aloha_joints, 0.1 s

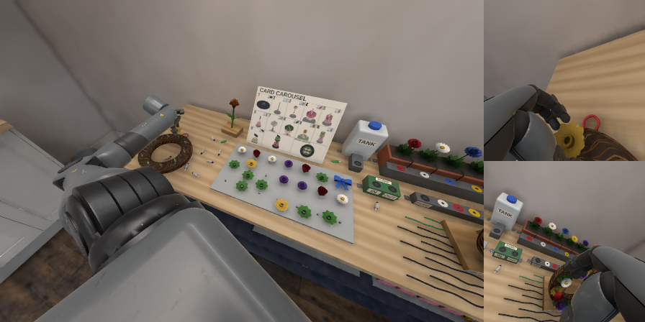R joints 30 79 2 127 74 -93 43, 520 -311 420, 0 0 -100, 100 0 0, 96, tips 17 -13 122, 29 106 123, 6 107 125, -18 107 121. L joints -26 60 25 84 40 -56 45, 336 778 109, 0 0 -100, -49 -87 0, 51, tips 16 -14 124, 27 -81 125, 6 -81 124, -13 -41 61. Torso joints 718. Base. Head 45 50. Camera 105 55 648, 46 46 -77, 71 -71 0
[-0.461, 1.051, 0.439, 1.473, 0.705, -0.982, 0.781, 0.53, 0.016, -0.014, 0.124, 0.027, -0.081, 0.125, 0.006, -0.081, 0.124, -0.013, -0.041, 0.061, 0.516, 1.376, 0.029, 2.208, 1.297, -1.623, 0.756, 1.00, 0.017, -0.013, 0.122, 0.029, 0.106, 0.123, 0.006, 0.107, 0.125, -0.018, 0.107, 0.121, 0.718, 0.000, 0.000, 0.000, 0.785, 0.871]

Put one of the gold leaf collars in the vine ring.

[-0.404, 1.069, 0.405, 1.368, 0.717, -0.943, 0.743, 0.37, 0.016, -0.018, 0.124, 0.027, -0.079, 0.125, 0.006, -0.079, 0.125, -0.013, -0.041, 0.061, 0.514, 1.376, 0.031, 2.208, 1.297, -1.623, 0.755, 1.00, 0.017, -0.013, 0.122, 0.029, 0.106, 0.124, 0.006, 0.107, 0.125, -0.018, 0.107, 0.121, 0.718, 0.000, 0.000, 0.000, 0.784, 0.871]
